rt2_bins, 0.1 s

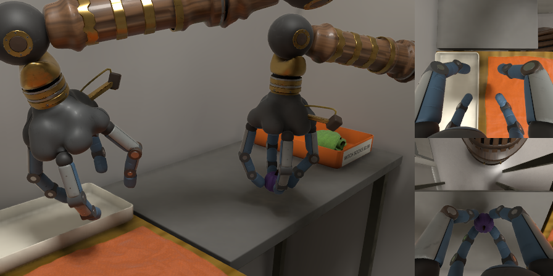R 520 -93 70, 1 0 -100, 71 70 1, 40, tips 0 -30 179, 30 0 179, 0 30 179, -30 0 178. L 664 233 107, 3 -42 -91, -72 -64 28, 90, tips 0 55 179, 54 0 178, 0 -55 179, -55 0 179. Base. Camera 67 646 430, 62 -72 -31, -75 -66 4

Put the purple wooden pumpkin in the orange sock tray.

0 136 113 133 128 128 128 222 128 128 128 128 128 128 128 128 128 128 128 128 128 128 128 128 128 128 137 128 128 128 128 128 128 128 128 128 128 128 128 128 128 128
